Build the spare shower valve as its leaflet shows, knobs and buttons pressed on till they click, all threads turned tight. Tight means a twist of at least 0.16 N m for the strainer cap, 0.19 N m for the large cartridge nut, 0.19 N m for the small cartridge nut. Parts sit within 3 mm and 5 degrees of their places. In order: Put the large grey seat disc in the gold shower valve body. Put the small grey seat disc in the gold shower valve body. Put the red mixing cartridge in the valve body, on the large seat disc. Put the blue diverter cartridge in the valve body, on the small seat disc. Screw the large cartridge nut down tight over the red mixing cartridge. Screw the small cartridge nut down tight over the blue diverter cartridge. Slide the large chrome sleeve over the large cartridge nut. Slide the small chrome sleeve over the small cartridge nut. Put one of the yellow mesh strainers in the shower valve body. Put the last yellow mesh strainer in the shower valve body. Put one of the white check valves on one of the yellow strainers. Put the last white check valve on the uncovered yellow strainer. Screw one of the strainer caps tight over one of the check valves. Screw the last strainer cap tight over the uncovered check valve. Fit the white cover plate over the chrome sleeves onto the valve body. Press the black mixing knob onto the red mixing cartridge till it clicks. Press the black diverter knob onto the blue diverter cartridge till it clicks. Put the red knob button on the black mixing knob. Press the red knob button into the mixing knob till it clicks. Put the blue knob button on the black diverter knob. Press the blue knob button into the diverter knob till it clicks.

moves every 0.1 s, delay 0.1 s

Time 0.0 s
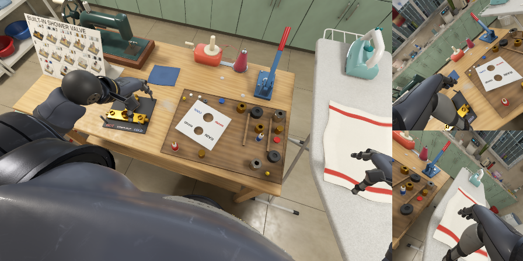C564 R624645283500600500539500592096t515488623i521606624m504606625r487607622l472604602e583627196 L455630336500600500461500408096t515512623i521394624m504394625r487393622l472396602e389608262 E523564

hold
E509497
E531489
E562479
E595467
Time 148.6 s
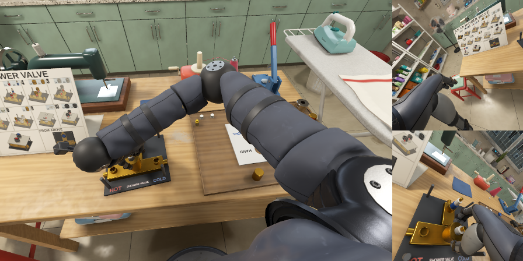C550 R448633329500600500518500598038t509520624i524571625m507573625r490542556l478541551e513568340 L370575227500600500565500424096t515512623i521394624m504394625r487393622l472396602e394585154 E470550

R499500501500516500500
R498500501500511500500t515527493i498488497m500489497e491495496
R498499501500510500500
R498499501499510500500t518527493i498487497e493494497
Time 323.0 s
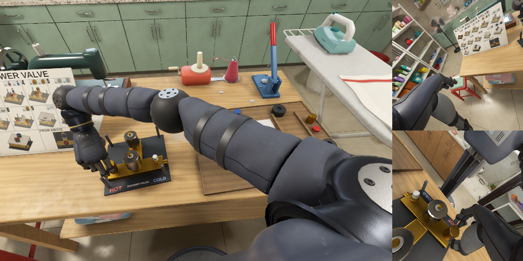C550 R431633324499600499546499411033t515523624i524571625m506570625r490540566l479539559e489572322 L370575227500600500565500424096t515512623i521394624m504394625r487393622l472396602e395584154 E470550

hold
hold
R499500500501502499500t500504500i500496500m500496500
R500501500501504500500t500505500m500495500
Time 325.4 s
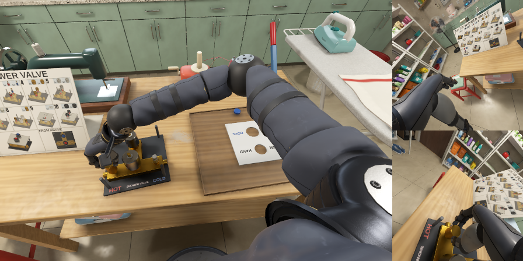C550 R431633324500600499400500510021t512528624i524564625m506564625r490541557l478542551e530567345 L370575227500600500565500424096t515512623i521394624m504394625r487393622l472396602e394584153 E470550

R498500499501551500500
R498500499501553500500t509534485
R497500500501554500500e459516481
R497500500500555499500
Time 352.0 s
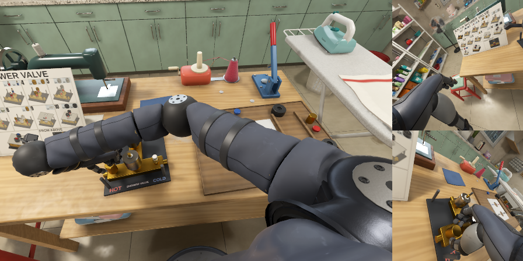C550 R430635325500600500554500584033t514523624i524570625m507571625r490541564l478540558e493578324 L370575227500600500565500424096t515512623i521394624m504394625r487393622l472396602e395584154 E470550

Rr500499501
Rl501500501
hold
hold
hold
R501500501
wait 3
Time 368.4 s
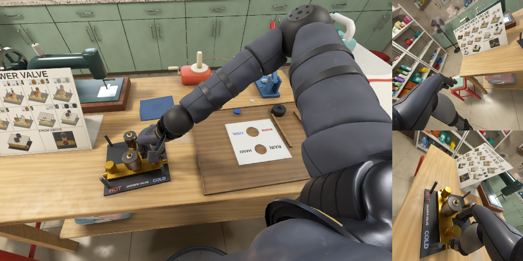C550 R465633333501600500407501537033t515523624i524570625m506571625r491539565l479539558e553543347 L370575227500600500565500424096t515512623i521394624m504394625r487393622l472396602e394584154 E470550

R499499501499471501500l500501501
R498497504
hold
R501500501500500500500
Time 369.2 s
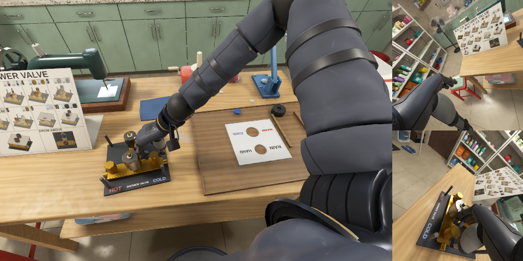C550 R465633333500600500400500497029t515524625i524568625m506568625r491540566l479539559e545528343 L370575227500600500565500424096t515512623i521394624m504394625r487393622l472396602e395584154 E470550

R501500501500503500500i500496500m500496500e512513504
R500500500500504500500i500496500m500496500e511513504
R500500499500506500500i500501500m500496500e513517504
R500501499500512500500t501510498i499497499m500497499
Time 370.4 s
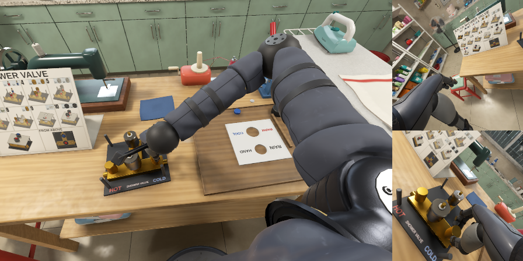C550 R465633333499600500455500589021t514527624i524563625m506564624r490540560l479540555e546556348 L370575227500600500565500424096t515512623i521394624m504394625r487393622l472396602e394584154 E470550

R500499501500548499500e456506494
R500499501500548499500r500501498l500501498
R500500501500547499500e464508491
R500500501500547499500e463490490
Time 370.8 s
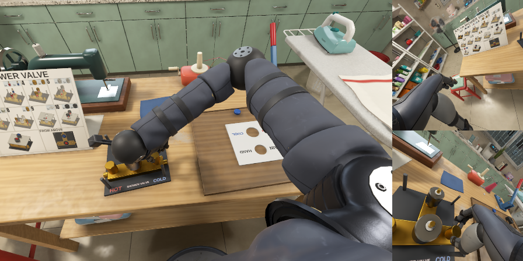C550 R466634334499600499525501597021t513527624i524563625m506564625r490541557l478541552e529562346 L370576227500600500565500424096t515512623i521394624m504394625r487393622l472396602e395584154 E470550

R500499501500547499500r500501499l500501499e467485490
R500499501500535499500
R500499500500516499500
Rt507534486r499501499
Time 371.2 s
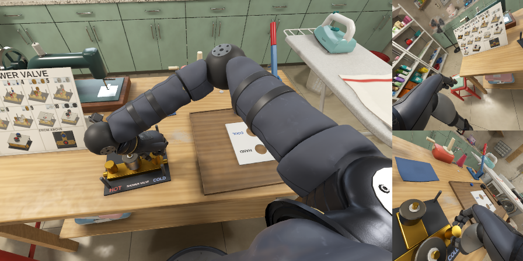C550 R466633334500600500573500568021t513527624i524563625m506564625r490542556l478542551e517559343 L370575227500600500565500424096t515512623i521394624m504394625r487393622l472396602e395584154 E470550

hold
Rt506533487m500484493
R500499501500496500500t502516496i499492498m500492497
R500498501500491500500t499500500i500499500m499500500r501500500
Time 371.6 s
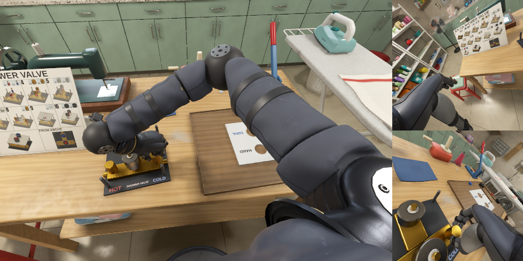C550 R466633334500600500574500568021t514527624i524563625m506564625r490543556l478542551e516560342 L370575227500600500565500424096t515512623i521394624m504394625r487393622l472396602e394584154 E470550

R499498501500484500500t499498500i500501500m499501500
R499499500500477500500t500498500i500503500m500503500
R500500499500468500500t500498500i500504500m501503500e512486504
R501500499500459500500t500497500i500504500m500503500
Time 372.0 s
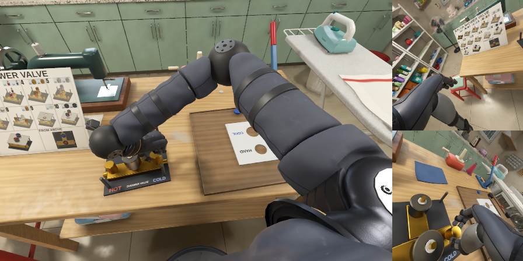C550 R465633334500600500551500586027t514524624i524565625m505567625r491543556l478542551e519557343 L370575227500600500565500424096t515512623i521394624m504394625r487393622l472396602e395584154 E470550

R501500500499455500500i500503500r500499501l500500501e526482507
R501500500499454500500t501499500i500502500m500502500r499499502l500500503
R500500500500453501500t501501500i499502500r499498506l501498505e535484506
R500500499500453501500m501501500r500499504l500499503
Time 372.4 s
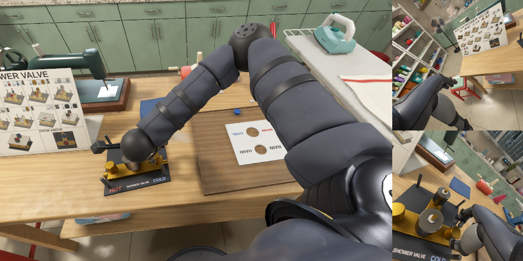C550 R465633334501600500494500600033t514522624i524569625m505569625r490542557l478542552e529550346 L370575227500600500565500424096t515512623i521394624m504394625r487393622l472396602e395584154 E470550

R500499499500453500500l501498504e540487503
R501500499499453500500r500500502e542493501
R501500500499453500500l501499503e542497500
R501500501499454501500r500500502
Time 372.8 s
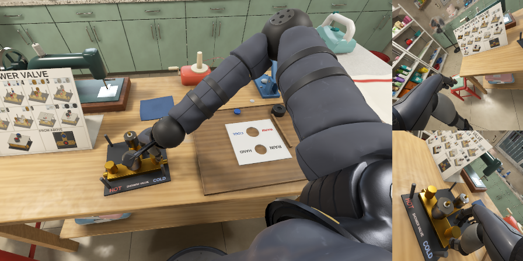C550 R465633333501600500424501565033t514523624i523570625m506570625r490540562l479539558e546545347 L370575227500600500565500424096t515512623i521394624m504394625r487393622l472396602e395584154 E470550

R500500501499455501500r500500502e511474495
R500501499499457500500r500500502l500500501
R499499500499465501500t501500500r500500502
R498498503500482501500r500500502
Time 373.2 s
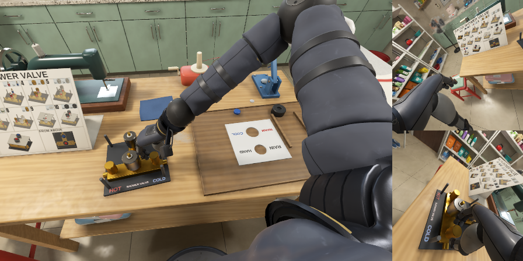C550 R466634332501600500401501511033t514523624i523570625m506570625r490540564l479539559e550535345 L370575227500600500565500424096t515512623i521394624m504394625r487393622l472396602e394584153 E470550

hold
hold
hold
hold
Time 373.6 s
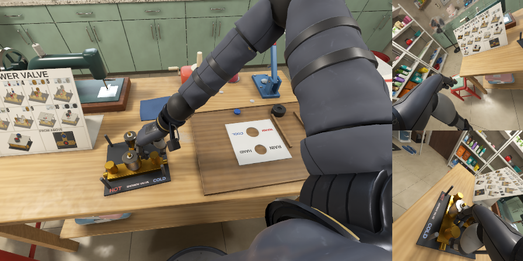C550 R465633333500600500400500495033t515523624i523570625m506570625r490540566l479539560e543527342 L370575227500600500565500424096t515512623i521394624m504394625r487393622l472396602e395584154 E470550

hold
R499500499
hold
hold
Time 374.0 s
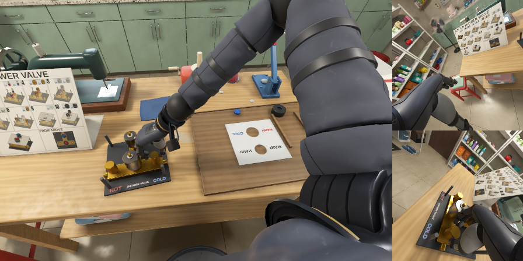C550 R465633333500600500400500496033t515523624i523570625m506570625r490540566l479539560e544527343 L370575227500600500565500424096t515512623i521394624m504394625r487393622l472396602e395584154 E470550

hold
hold
R500501500500502500500t500505500i500496500m500495500
R500501500500504500500e513514505
R501500500500504500500t500499500i500496500m500495500e514515505
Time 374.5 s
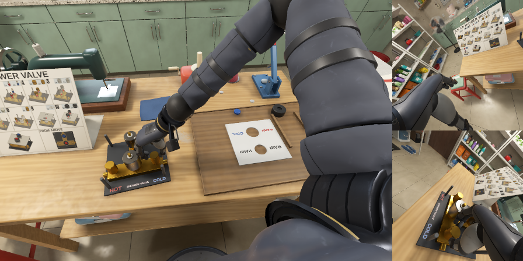C550 R465633333500600500400500497031t515523624i523569625m506569625r490540566l479539560e544528343 L370575227500600500565500424096t515512623i521394624m504394625r487393622l472396602e395584154 E470550

R501500500500503501500t500499500i500496500m500495500e512513504
R499500500500504501500i500496500m500499500e511514504
R500501499500507500500i500496500e515520505
R501501499500515499500i500495500
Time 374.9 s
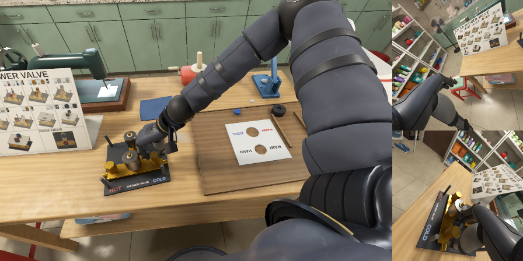C550 R465633333500600500400500503027t515523625i523564625m506564626r490540566l479539560e550534345 L370575227500600500565500424096t515512623i521394624m504394625r487393622l472396602e395584154 E470550

R501500500500525500500t500503500i501500500m500499500
R501500501500535500500t501516496i499494498m500492497r500500498l500500499
R500500502500543500500t503529491i498488495m499485494r500500497l501500497e493529504
R500500502501547500500t504535486i497482493m499480491
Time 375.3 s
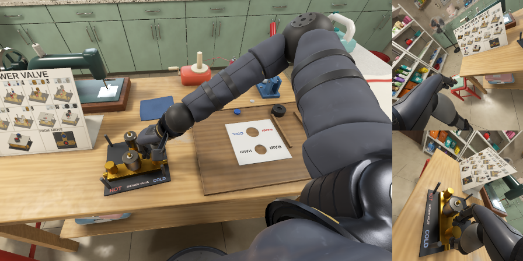C550 R465634333500600500405500530025t515524625i524563626m507565626r490540566l479539560e556548347 L370575227500600500565500424096t515512623i521394624m504394625r487393622l472396602e395584154 E470550

R500500501501548500500i497483493r500500497l501501497e465517502
R500500501500547500500t503535486i496483494m499480491r500500497
R500500501500547500500r500500497l500500498e458513498
R501500501500547499500i497484494r500500497l500500498e455507495
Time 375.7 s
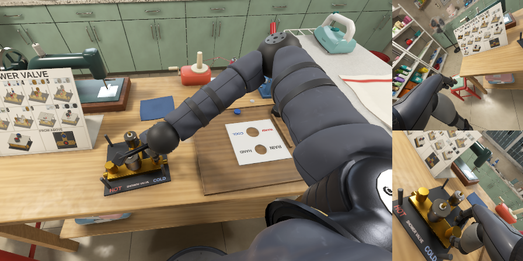C550 R465634333500600499446500584021t515527624i524561625m508564625r490540562l479540556e544557348 L370575227500600500565500424096t515512623i521394624m504394625r487393622l472396602e395584154 E470550

R501500500500547499500t504532488i498485494m497482492l500500498
R501500500500547499500t505535485i498484493m497480491r500501497l500501498e465515492
R501500500500547499500l500501498e465502491
R501500499500547499500e464485490
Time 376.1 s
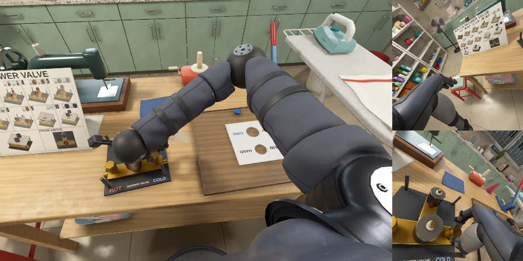C550 R465634334499600499523501597021t515527624i524560625m507564626r491540559l479540553e528562346 L370575227500600500565500424096t515512623i521394624m504394625r487393622l472396602e395584154 E470550

R500500499500544499500r499501499l500501499e473491491
R500499499500527500500
R500500499500510500500
Rt504534486m497479489r500501499
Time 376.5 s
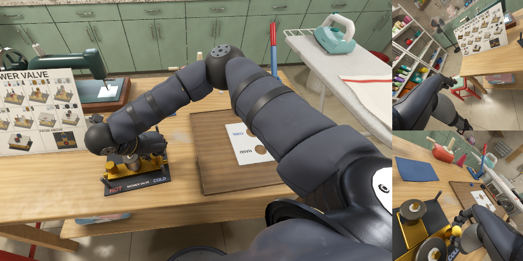C550 R466634334500600500573500568021t515528624i525561625m508565626r490542557l478541552e517560342 L370576227500600500565500424096t515512623i521394624m504394625r487393622l472396602e395584153 E470550

hold
R500499499500498500500t503526491i497488496m498484493
R500499499500493500500t501509498i499496499m500494498
R500498499500487501500t500499500i500501500m501501500r500499500
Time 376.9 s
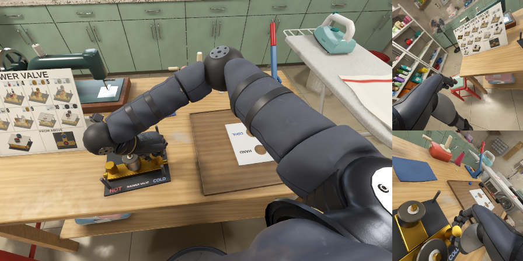C550 R466634334501600500574499567021t515527624i525561625m507565626r490542556l478542551e516560342 L370576227500600500565499424096t515512623i521394624m504394625r487393622l472396602e395584153 E470550

R499498500500480501500t499498500i500502500m501502500
R499499500500473500500t499497500i500502500m500503500e510486504
R500500500500464500500t499496500i500503500m500503500
R500500500500457500500t499496500i499506500m499505500r500499502l500499501
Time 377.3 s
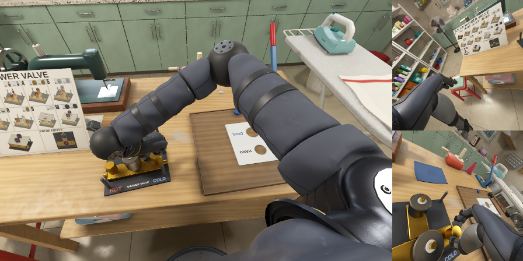C550 R465634334500600500557500582026t516525624i525564625m509568626r490541556l478542551e519557343 L370576227500600500565500424096t515512623i521394624m504394625r487393622l472396602e395584153 E470550

R500500500500454500500t500499500m499503499r500499506l501498505e527482507
R501500500499453500500m498501499r500500505
R501499499499453500500t500501500i499501500m499499499r500500503l500499503
R500499499500454501500r500500502l500500502e539486504
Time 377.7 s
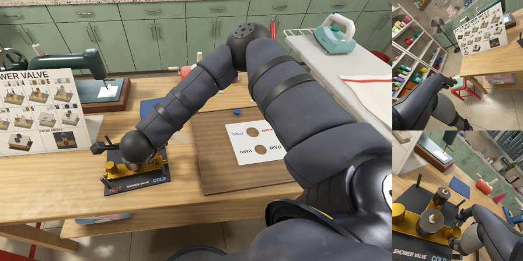C550 R465634334501600500487500599034t515522624i524570625m507572625r490540561l479540556e530549346 L370576227500600500565500424096t515512623i521394624m504394625r487393622l472396602e395584154 E470550

R500500500500454501500r500500502
R501500500499453500500r500500502l500500502e543495501
R501500500499453500500r500500502l500500502
R501500501500453501500r500500502
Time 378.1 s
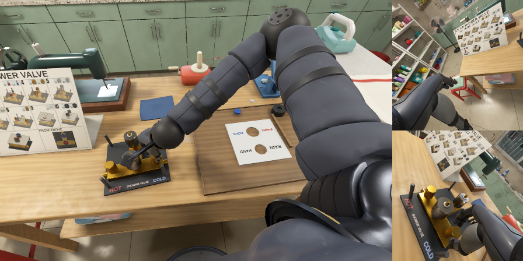C550 R465633333501600500426501567033t515522624i524570625m507571625r490540564l478539558e547544347 L370575227500600500565500424096t515512623i521394624m504394625r487393622l472396602e395584154 E470550

R500500500499455501500r500500502e500468493
R499500500499458501500
R498498502500472501500e473463489
hold
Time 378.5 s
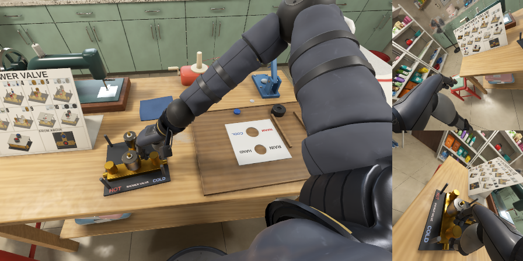C550 R465634332501600500400501505033t515522624i524570625m507571625r490540566l478539559e547532344 L370575227500600500565500424096t515512623i521394624m504394625r487393622l472396602e394584153 E470550

hold
Rt500501500
hold
hold
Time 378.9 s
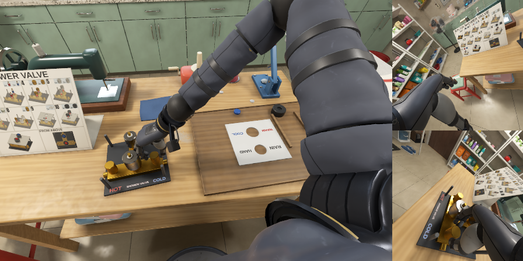C550 R465633333500600500400500496034t515522624i524570625m507571625r490540566l478539559e544528343 L370575227500600500565500424096t515512623i521394624m504394625r487393622l472396602e395584154 E470550

R500500500500502500500t500505500i500495500m500496500
R500501500500503500500
R500501500500503500500t500499500i500494500m500495500
R500500500500503500500t500498500i500494500m500495500e509510503
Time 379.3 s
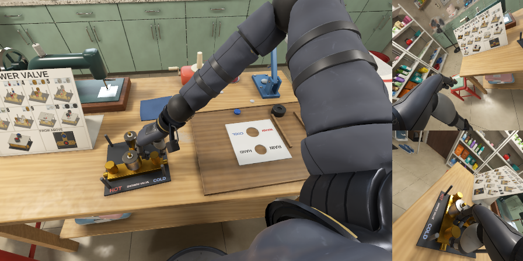C550 R466634333500600500400500498030t515524625i524568626m507569625r490540566l478539559e546530344 L370576227500600500565500424096t515512623i521394624m504394625r487393622l472396602e395584154 E470550

R499500500500505500500i500494500e515516505
R500501500499508500500i500500499m500495500e516520505
R501501500500515500500t500503499i500498499m499500500
R502500500500524500500t501514497i499493498m499496498r500500498l501500499
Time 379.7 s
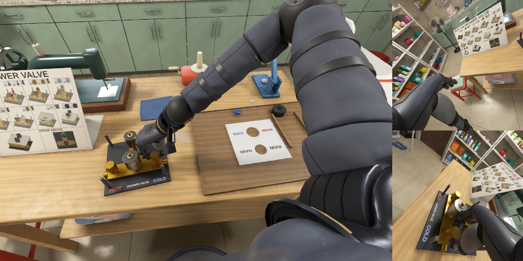C550 R465633333500600500400500506026t515522625i524562626m507563625r490540566l478539559e551536345 L370575227500600500565500424096t515512623i521394624m504394625r487393622l472396602e395584154 E470550

R501500501500535500500t502524494i498488497m499490496r500500497l501500497
R500500501500544500500t504532489i497482494m499484492r500500497e491530504
R500500501501547500500t504534486i496480492m500482491r500500497l500500498
R499500501501547500500t504533487r500500497l500500498e465516502
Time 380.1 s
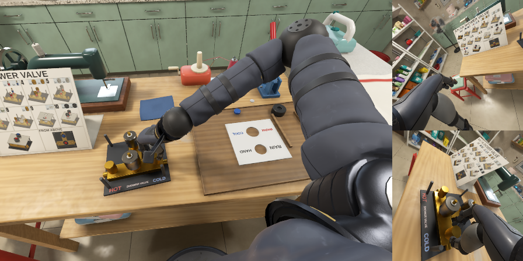C550 R465634333500600499415501553022t515526624i524562626m505564625r490540563l479540557e554550347 L370575227500600500565500424096t515512623i521394624m504394625r487393622l472396602e394584154 E470550

R500500501501547500500r500500497l500501498
R500500501500547499500m498483492r500500497l501501498e458514498
R500500500500547499500t505534486r500500497l500501498e455509495
R500500500501547499500e457509493
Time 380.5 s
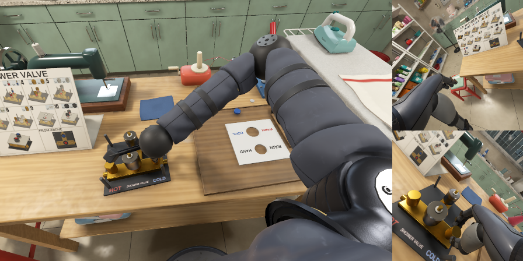C550 R465634334499600499470500595022t514526624i523561625m507563625r490540560l479540554e539558348 L370575227500600500565500424096t515512623i521394624m504394625r487393622l472396602e395584154 E470550

R500500500500547499500r500501498l500500498
R500500500500548499500e466506491
R500500500500547499500e465488490
R500499499500544499500r499501499l500501499e472487491
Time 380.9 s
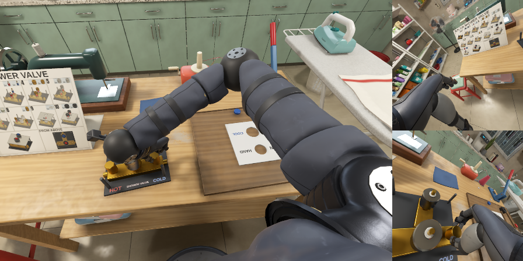C550 R465634334499600500531500595021t514526624i523562626m505563625r490541557l479541552e524562345 L370575227500600500565500424096t515512623i521394624m504394625r487393622l472396602e395584154 E470550

R500499499500528500500
hold
R499499499499501500500r500502499
Rt504530489i498481493m500485493
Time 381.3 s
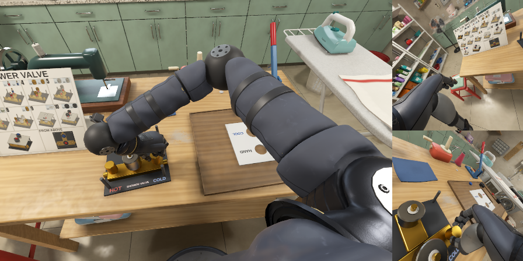C550 R466634334500600501574500568021t514527624i523562626m505563625r490542556l478542551e517559342 L370575227500600500565499424096t515512623i521394624m504394625r487393622l472396602e395584153 E470550

Rt503523493i499486495m500488495r500501500
R499499499500494500500t501508498i499495498m500496498r500499500
R499498500500487500500t500499500i499501500m500501500
R499498500499480500500t499498500i499502500m500502500r500499500
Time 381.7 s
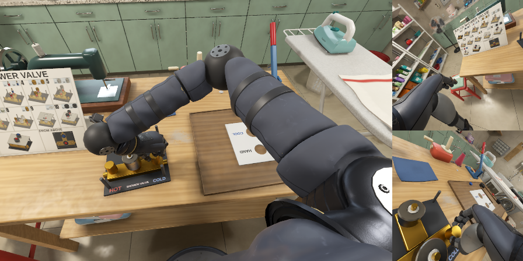C550 R466634334500600500572500570022t515526624i524563626m506564625r490543556l478542551e517559342 L370575227500600500565500424096t515512623i521394624m504394625r487393622l472396602e395584153 E470550

R499499500500474500500t500497500i499502500m500502500e508486503
R500500499500465500500t500496500i499503500m500503500
R500500500500457500500i500506499m500504499r500500503l500499504
R500500500500454500500t500499500r500499503l500499503e529483508
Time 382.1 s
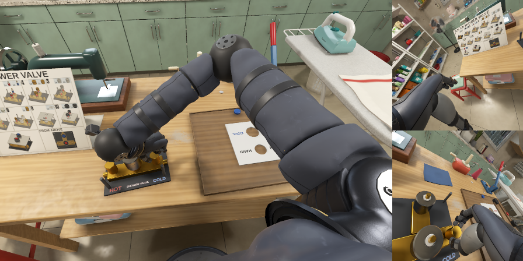C550 R465633334500600500539500592029t515523624i522566626m505568626r490542556l478542551e521554344 L370575227500600500565500424096t515512623i521394624m504394625r487393622l472396602e395584154 E470550

R501500500500453500500t500501500i501503500m501502500r500499507l501498506
R501500499500453500500r500499505l500499503e536482506
R500500499499453500500l500500503
R500499500499453500500r500500502l500500502
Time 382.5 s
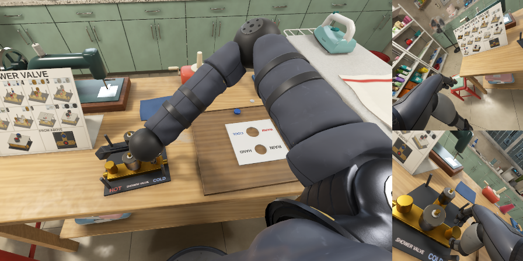C550 R465634333500600500470500595034t515522624i523571626m506571625r490541563l478539557e534547346 L370575227500600500565500424096t515512623i521394624m504394625r487393622l472396602e395584154 E470550

R501499500499453501500r500500502e545499501
R501500500499453501500r500500502e544504500
R501500501500454501500l501500501
R501500501500457501500
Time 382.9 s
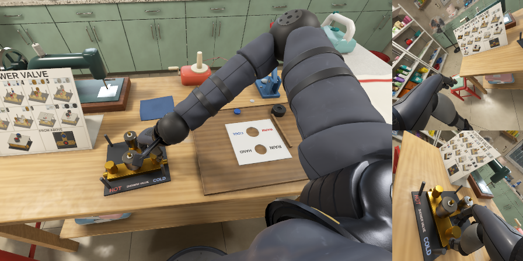C550 R465633333501600500415501552034t515522624i523571626m506571625r490540565l478539559e551545347 L370575227500600500565500424096t515512623i521394624m504394625r487393622l472396602e395584154 E470550

R500500499499460500500
R498499501499472500500
R498498504500488501500
hold
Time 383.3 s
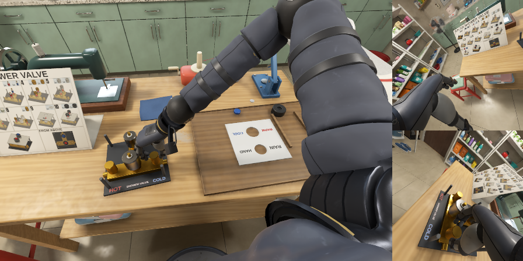C550 R465633333501600500400501498034t515523624i523571626m506571625r490541566l479539559e547530344 L370575227500600500565500424096t515512623i521394624m504394625r487393622l472396602e395584154 E470550

Rt500501500
hold
hold
R499500499500502500500t500504500i500494500m500495500
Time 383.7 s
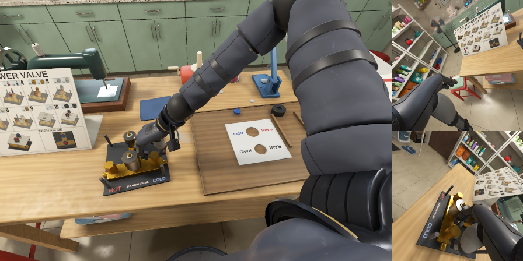C550 R465633333500600500400500496033t515523624i523571626m506571625r490541566l479539559e545529343 L370575227500600500565500424096t515512623i521394624m504394625r487393622l472396602e394584153 E470550

R500501499500504500500
R501501500500504500500t500499500i500494500m500495500e511513504
R500500501500503500500i500494500m500495500e509511503
R499500500500504500500i500499500m500495500e511514504
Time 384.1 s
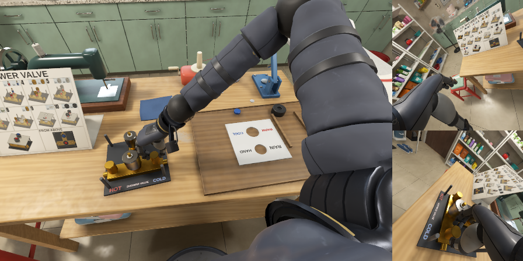C550 R465633333500600500400500499027t514524624i523566626m506567625r490541566l479539559e549532344 L370575227500600500565500424096t515512623i521394624m504394625r487393622l472396602e395584154 E470550

R500500499500507500500t501502500i500498499m500499500e516521505
R501501500500515500500t502514498i499493498m500496498r500500499l500500499
R501501500500525500500t502523494i499489496m499492495r500500497l500500497
R501500501500536500500t502524493i498488496m499489495e507532504
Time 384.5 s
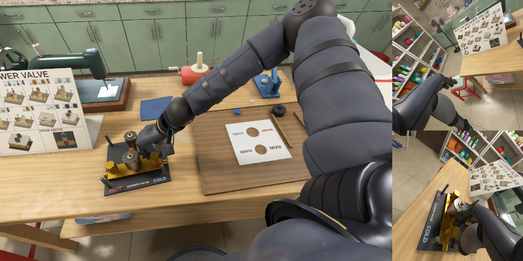C550 R465634333500600500401500513024t515524624i524562625m507564626r490541566l479539559e555542346 L370575227500600500565500424096t515512623i521394624m504394625r487393622l472396602e395584154 E470550

R500500501500543500500t503526491i498487495m499486494r500500497l501500497
R499500501501546500500t503528490i497484494m500484493r500500497e476523503
R500500501501547500500t504531488i497483494m500483493l500501498
R500499501500548500500t504533486i497483493m499483492r500500497l500500498e459514500
